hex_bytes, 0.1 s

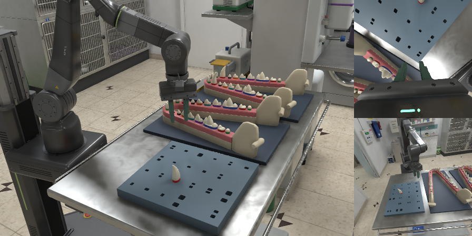R -15 494 979, 0 100 1, -99 0 -16, 33. Base. Camera 1494, -2 45 89, 100 5 0

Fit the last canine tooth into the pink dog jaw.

96D8248487F880596BB3B800800800
